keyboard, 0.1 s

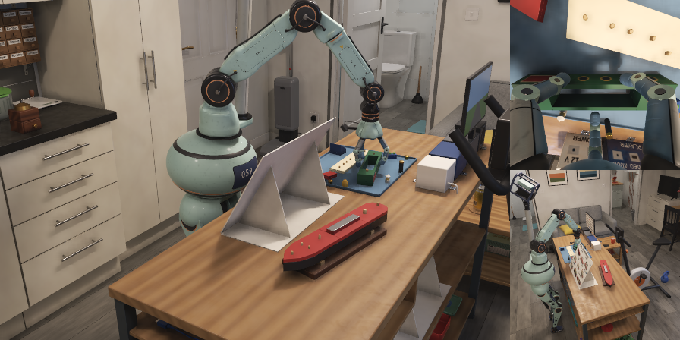R 392 668 1778, 0 100 0, 76 0 65, 84, tips 0 -50 147, 43 25 147, -43 25 147. Base. Camera 719, -1 37 93, 100 2 0

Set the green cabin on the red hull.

> f4 x1
